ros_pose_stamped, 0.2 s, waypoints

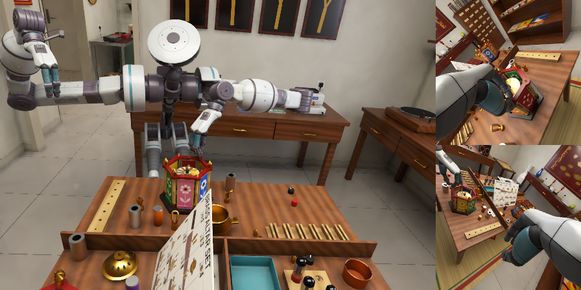R 422 -477 1154, 0 0 -100, 94 34 0, 24, tips 21 35 153, 30 80 155, 6 81 154. L 561 57 948, 2 1 -100, -71 71 0, 8, tips 23 -45 154, 31 -74 153, 6 -75 153. Base. Camera 1542 -189 1475, -85 28 -44, 27 96 8
right_pose: {position: {x: 0.4222, y: -0.4769, z: 1.1540}, orientation: {x: 0.575, y: 0.818, z: 0.000, w: 0.000}}
right_gripper: {position: 0.0244}
right_thumb: {thumb_x: 0.0211, thumb_y: 0.0353, thumb_z: 0.1532}
right_index: {index_x: 0.0303, index_y: 0.0797, index_z: 0.1546}
right_middle: {middle_x: 0.0062, middle_y: 0.0805, middle_z: 0.1540}
left_pose: {position: {x: 0.5610, y: 0.0567, z: 0.9477}, orientation: {x: -0.381, y: 0.924, z: 0.003, w: 0.010}}
left_gripper: {position: 0.0084}
left_thumb: {thumb_x: 0.0227, thumb_y: -0.0455, thumb_z: 0.1536}
left_index: {index_x: 0.0308, index_y: -0.0736, index_z: 0.1535}
left_middle: {middle_x: 0.0060, middle_y: -0.0750, middle_z: 0.1531}
base: {forward: 0.0000, left: 0.0000, turn_left: 0.000}

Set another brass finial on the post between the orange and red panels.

right_pose: {position: {x: 0.4224, y: -0.4765, z: 1.1539}, orientation: {x: 0.575, y: 0.818, z: 0.000, w: 0.000}}
right_thumb: {thumb_x: 0.0218, thumb_y: 0.0348, thumb_z: 0.1529}
right_index: {index_x: 0.0302, index_y: 0.0795, index_z: 0.1544}
right_middle: {middle_x: 0.0062, middle_y: 0.0807, middle_z: 0.1541}
left_pose: {position: {x: 0.5601, y: 0.0569, z: 0.9429}, orientation: {x: -0.381, y: 0.924, z: 0.003, w: 0.010}}
left_gripper: {position: 0.0000}
left_thumb: {thumb_x: 0.0218, thumb_y: -0.0529, thumb_z: 0.1513}
left_index: {index_x: 0.0306, index_y: -0.0717, index_z: 0.1527}
left_middle: {middle_x: 0.0063, middle_y: -0.0706, middle_z: 0.1514}
base: {forward: 0.0000, left: 0.0002, turn_left: 0.000}
